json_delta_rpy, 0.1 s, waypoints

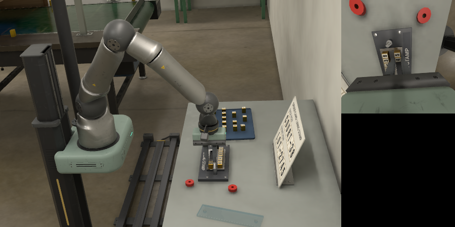R 478 -124 37, 0 0 -100, -100 1 0, 15. Base. Camera 596 -1552 977, -15 87 -46, 99 12 -9

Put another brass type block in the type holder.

{"arm": {"position": {"x": 0.0, "y": -0.1, "z": -1.0}, "rotation": {"roll": 0.1, "pitch": 0.0, "yaw": 0.0}, "grip": 0.18}, "base": {"forward": 0.1, "left": -0.2, "turn_left": 0.0}}
